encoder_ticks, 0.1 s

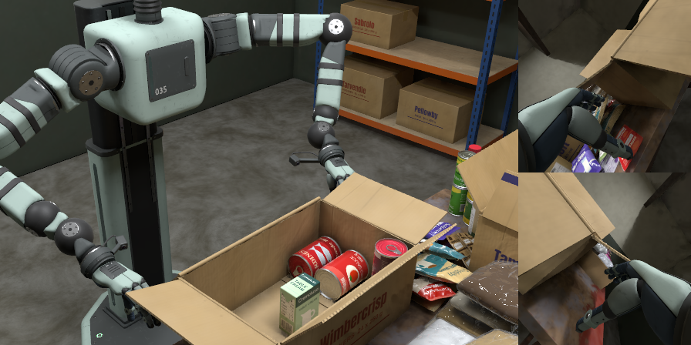R joints 169 112 -7 105 6 16 -112, 524 -395 113, 49 4 -87, 87 7 49, 81, tips 13 -10 103, 18 89 104, 3 90 105, -11 90 102. L joints 101 46 22 111 -39 29 -89, 530 175 105, 44 -22 -87, -78 39 -49, 81, tips 12 10 103, 18 -89 104, 3 -89 105, -11 -90 102. Torso joints 705. Camera 1273 -862 879, -62 63 -48, 71 70 0
3966,3326,1964,3247,2111,2229,774,81,13,-10,103,18,89,104,3,90,105,-11,90,102,3193,2566,2302,3308,1606,2384,1038,81,12,10,103,18,-89,104,3,-89,105,-11,-90,102,705

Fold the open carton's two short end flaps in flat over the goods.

3963,3325,1966,3249,2109,2229,775,81,13,-10,103,18,89,104,3,90,105,-11,90,102,3192,2565,2302,3308,1605,2384,1036,81,12,10,103,18,-89,104,4,-90,105,-11,-90,103,705
